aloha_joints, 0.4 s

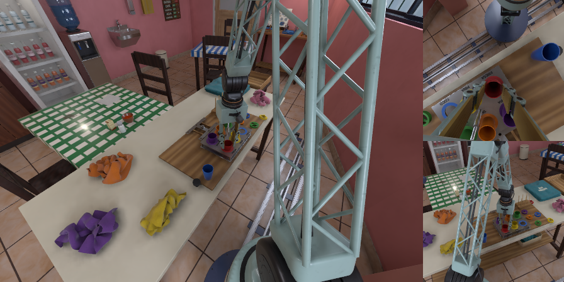R joints 13 28 129 0 23 -7, 584 -129 94, 0 0 -100, 11 99 0, 47. Torso joints 67. Base. Head -22 44. Camera 56 179 700, 66 -27 -70, -38 -93 0
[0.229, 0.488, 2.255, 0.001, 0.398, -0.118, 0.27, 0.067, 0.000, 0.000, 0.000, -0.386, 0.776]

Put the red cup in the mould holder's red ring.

[0.229, 0.489, 2.256, 0.000, 0.395, -0.116, 0.37, 0.067, 0.000, 0.000, 0.000, -0.384, 0.777]
